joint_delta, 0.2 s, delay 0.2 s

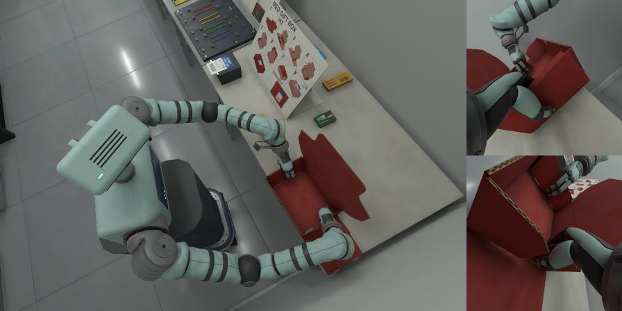R joints 50 28 4 66 95 -107 -48, 620 -261 870, 27 0 -96, 13 99 3, 0, tips 10 35 104, 17 43 104, 1 45 105. L joints 61 19 -38 77 91 -79 -10, 542 -50 878, 3 -12 -99, -19 97 -13, 25, tips 12 -24 103, 16 -61 105, 3 -62 105. Torso joints 229. Base. Camera 350 -337 1859, 1 40 -92, 95 -29 -11

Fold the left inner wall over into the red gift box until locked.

R499500500500498502499501t508532481i499481489m504486491 L493498500496496507490485t502484495i501515496m501506498 B500500500
